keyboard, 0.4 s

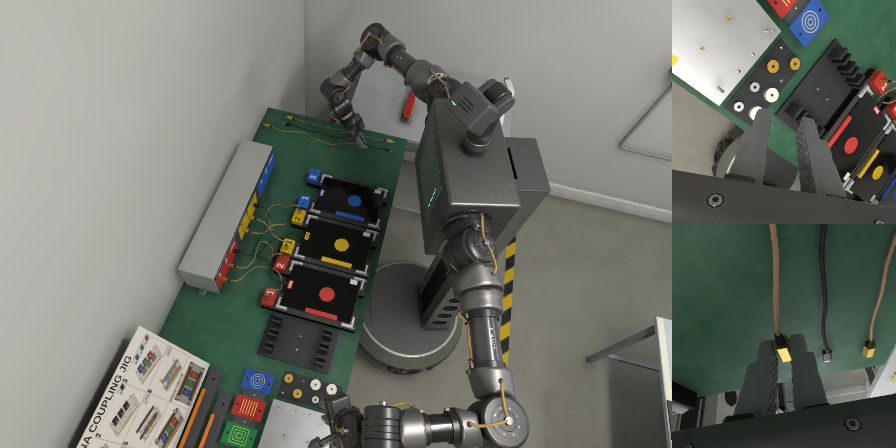R 180 1426 1239, 49 86 -16, 28 2 96, 12. L 32 1190 170, -35 88 33, -23 -42 88, 22. Base. Camera 1475, 4 86 51, 100 -5 0

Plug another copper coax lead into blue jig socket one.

R> a78 r68 s1 k7 q5 j9 x12
